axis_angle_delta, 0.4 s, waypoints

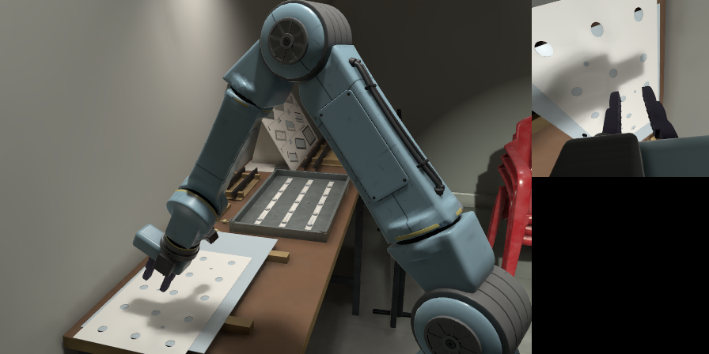R 570 -121 90, 46 -3 -89, 88 -6 46, 28. Base. Camera 138 548 583, 30 -89 -35, -95 -30 -3

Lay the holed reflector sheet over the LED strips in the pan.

position: 4.3 3.2 0.3; rotation: -0.15 -0.90 -0.40 24.4; gripper: 1.6
base: 0.0 0.0 0.0
